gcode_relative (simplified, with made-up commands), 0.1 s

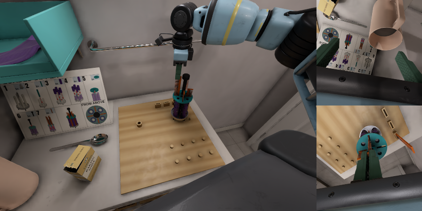R 567 -280 275, 0 -1 -100, 87 -49 1, 3. L 356 347 361, 43 1 -90, 0 100 1, 110. Base. Camera 166 -30 562, 65 -26 -71, -37 -93 0

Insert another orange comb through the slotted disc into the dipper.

T1 G91 G1 X-0.3 Y0.2 Z-14.3 A0.0 B0.0 C0.0 S0.0
